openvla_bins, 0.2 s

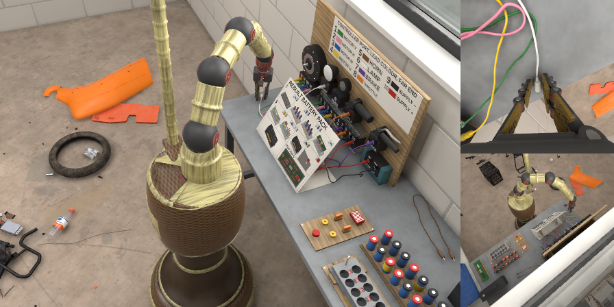R 158 -293 2308, 0 58 82, -99 -11 9, 24. Base. Camera 1483, 1 -69 -72

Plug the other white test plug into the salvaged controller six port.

128 128 128 127 128 128 12 128 128 128
